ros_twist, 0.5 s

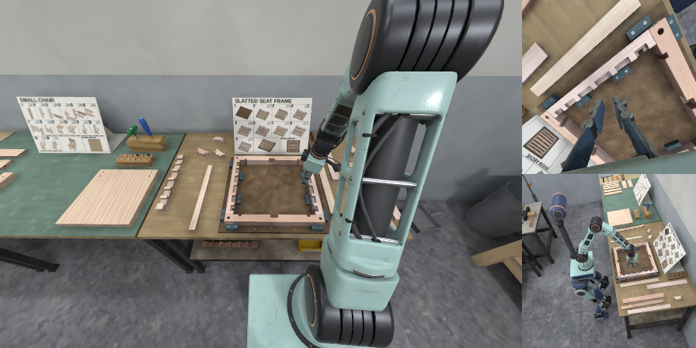R 479 -55 100, 13 7 -99, -92 39 -9, 21. Base. Head 0 49. Camera -2 135 689, 66 0 -75, 0 -100 0

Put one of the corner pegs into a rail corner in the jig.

twist: {linear: {x: 0.212, y: -0.090, z: 0.000}, angular: {x: 0.18, y: -0.13, z: -0.53}}
gripper: {position: 0.021}
cmd_vel: {linear: {x: 0.000, y: 0.000}, angular: {z: 0.000}}
head: {pan: 0.00, tilt: 0.00}
